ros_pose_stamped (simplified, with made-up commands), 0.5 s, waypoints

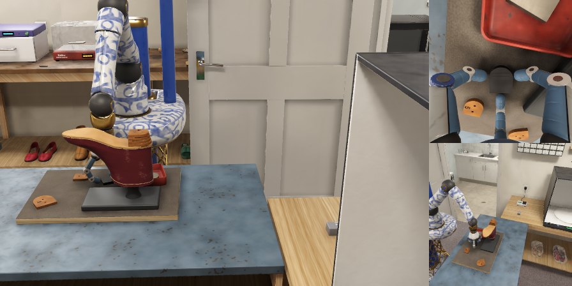R 470 -38 23, 0 0 -100, 99 -15 0, 53, tips 0 -34 135, 30 17 135, -30 17 136. Base. Camera 1903 213 721, -93 6 -37, 6 100 0
pose: {position: {x: 0.4699, y: -0.0380, z: 0.0234}, orientation: {x: 0.759, y: 0.652, z: 0.001, w: 0.002}}
gripper: {position: 0.0528}
thumb: {thumb_x: 0.0000, thumb_y: -0.0342, thumb_z: 0.1355}
index: {index_x: 0.0299, index_y: 0.0168, index_z: 0.1355}
middle: {middle_x: -0.0301, middle_y: 0.0172, middle_z: 0.1358}
base: {forward: 0.0000, left: 0.0000, turn_left: 0.000}

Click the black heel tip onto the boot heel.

pose: {position: {x: 0.4700, y: -0.0380, z: 0.0232}, orientation: {x: 0.759, y: 0.651, z: 0.001, w: 0.002}}
gripper: {position: 0.0398}
thumb: {thumb_x: 0.0000, thumb_y: -0.0307, thumb_z: 0.1339}
index: {index_x: 0.0243, index_y: 0.0135, index_z: 0.1324}
middle: {middle_x: -0.0228, middle_y: 0.0132, middle_z: 0.1327}
base: {forward: 0.0000, left: 0.0001, turn_left: 0.000}
